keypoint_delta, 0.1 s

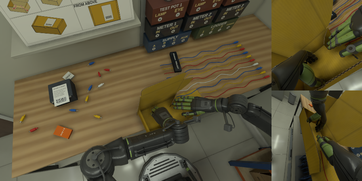R 288 725 212, -8 100 3, -96 -9 28, 29, tips 55 104 75, 27 143 97, 5 152 104, -18 145 97, -39 120 89. L 127 720 174, 1 100 -3, 38 -3 -93, 70, tips 14 -4 125, 21 -90 125, 4 -90 125, -12 -90 121, -27 -91 109. Base. Camera 1539, -1 90 43, 100 1 0

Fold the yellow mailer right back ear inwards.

R480498495505501497500500510i501500500m500504493l499502497 L498507502505497489501502500t500500500i499500500m501488501r500500500l500499500 B500500500
